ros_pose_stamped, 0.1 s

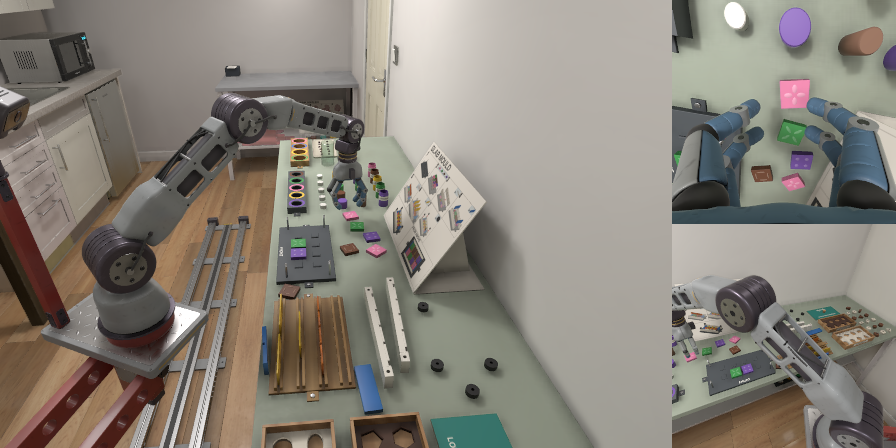R 945 -319 70, -1 0 -100, 63 -78 -1, 51, tips 18 -34 146, 18 34 146, -18 33 146, -18 -33 146. Base. Camera -228 -739 708, 80 32 -50, 36 -93 -1
pose: {position: {x: 0.9452, y: -0.3194, z: 0.0697}, orientation: {x: -0.943, y: -0.332, z: 0.002, w: 0.003}}
gripper: {position: 0.0511}
thumb: {thumb_x: 0.0184, thumb_y: -0.0336, thumb_z: 0.1459}
index: {index_x: 0.0184, index_y: 0.0335, index_z: 0.1465}
middle: {middle_x: -0.0184, middle_y: 0.0333, middle_z: 0.1463}
ring: {ring_x: -0.0184, ring_y: -0.0334, ring_z: 0.1460}
base: {forward: 0.0000, left: 0.0000, turn_left: 0.000}

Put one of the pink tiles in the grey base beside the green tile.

pose: {position: {x: 0.9649, y: -0.3257, z: 0.0467}, orientation: {x: -0.940, y: -0.340, z: 0.000, w: -0.001}}
gripper: {position: 0.0514}
thumb: {thumb_x: 0.0184, thumb_y: -0.0331, thumb_z: 0.1460}
index: {index_x: 0.0184, index_y: 0.0338, index_z: 0.1465}
middle: {middle_x: -0.0184, middle_y: 0.0336, middle_z: 0.1463}
ring: {ring_x: -0.0184, ring_y: -0.0333, ring_z: 0.1461}
base: {forward: 0.0001, left: 0.0001, turn_left: 0.000}
